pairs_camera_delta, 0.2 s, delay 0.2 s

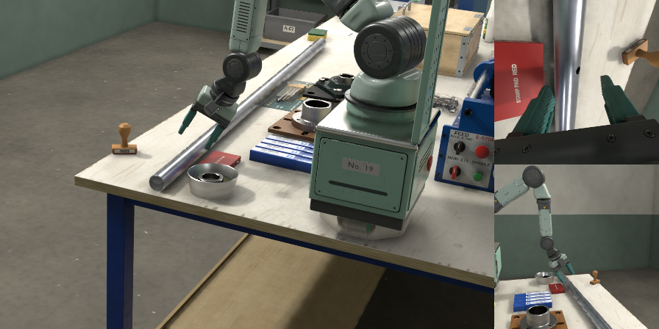R -124 -71 2012, -51 71 49, -85 -50 -17, 64. Camera 1543, 7 -92 -38

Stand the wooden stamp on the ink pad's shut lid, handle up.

position x=-33 y=-14 z=-2 rotation rx=+8.8 ry=-12.3 rz=-9.0
